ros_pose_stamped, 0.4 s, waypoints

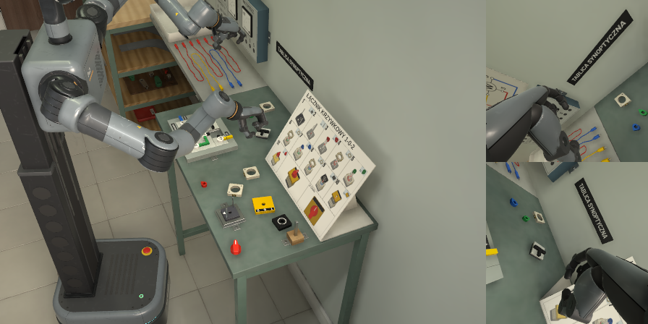R 632 34 109, 37 -18 -91, 69 71 14, 8, tips 17 29 108, 25 63 109, 6 44 75, -13 40 67. L 539 329 291, -9 33 -94, -86 -50 -10, 38, tips 17 -9 116, 27 -84 117, 6 -43 74, -13 -40 67. Camera 538 -1415 1292, 2 74 -67, 100 -4 -1
right_pose: {position: {x: 0.6323, y: 0.0335, z: 0.1088}, orientation: {x: 0.383, y: 0.900, z: -0.009, w: 0.208}}
right_gripper: {position: 0.0078}
right_thumb: {thumb_x: 0.0169, thumb_y: 0.0291, thumb_z: 0.1081}
right_index: {index_x: 0.0254, index_y: 0.0630, index_z: 0.1091}
right_middle: {middle_x: 0.0056, middle_y: 0.0438, middle_z: 0.0748}
right_ring: {ring_x: -0.0131, ring_y: 0.0403, ring_z: 0.0667}
left_pose: {position: {x: 0.5389, y: 0.3287, z: 0.2915}, orientation: {x: -0.859, y: 0.482, z: 0.120, w: 0.124}}
left_gripper: {position: 0.0385}
left_thumb: {thumb_x: 0.0168, thumb_y: -0.0087, thumb_z: 0.1158}
left_index: {index_x: 0.0272, index_y: -0.0839, index_z: 0.1167}
left_middle: {middle_x: 0.0056, middle_y: -0.0435, middle_z: 0.0744}
left_ring: {ring_x: -0.0131, ring_y: -0.0401, ring_z: 0.0667}

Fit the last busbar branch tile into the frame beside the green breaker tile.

right_pose: {position: {x: 0.6541, y: 0.1398, z: 0.0655}, orientation: {x: 0.317, y: 0.923, z: 0.014, w: 0.218}}
right_gripper: {position: 0.0075}
right_thumb: {thumb_x: 0.0171, thumb_y: 0.0294, thumb_z: 0.1073}
right_index: {index_x: 0.0253, index_y: 0.0632, index_z: 0.1092}
right_middle: {middle_x: 0.0056, middle_y: 0.0437, middle_z: 0.0742}
right_ring: {ring_x: -0.0131, ring_y: 0.0403, ring_z: 0.0659}
left_pose: {position: {x: 0.5391, y: 0.3289, z: 0.2919}, orientation: {x: -0.859, y: 0.482, z: 0.119, w: 0.124}}
left_thumb: {thumb_x: 0.0169, thumb_y: -0.0086, thumb_z: 0.1158}
left_index: {index_x: 0.0269, index_y: -0.0839, index_z: 0.1167}
left_middle: {middle_x: 0.0056, middle_y: -0.0435, middle_z: 0.0745}
left_ring: {ring_x: -0.0132, ring_y: -0.0400, ring_z: 0.0661}
